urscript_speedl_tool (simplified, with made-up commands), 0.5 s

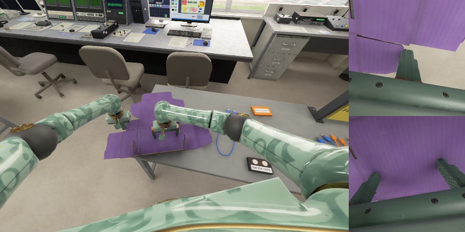R -46 611 332, 0 100 0, -99 0 -15, 109. L -294 618 387, -3 100 -1, -99 -3 -13, 0. Base. Head -11 53. Camera 626, 0 79 61, 100 0 0

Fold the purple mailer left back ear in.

right: speedl(in_tool([0.000, 0.000, 0.000, 0.00, 0.00, 0.00]), a=5)
right: rq_move(0)
left: speedl(in_tool([0.002, 0.007, -0.017, 0.00, 0.00, 0.00]), a=5)
left: rq_move(255)
set_base([0.000, 0.000, -0.002])
set_head([0.00, 0.00])
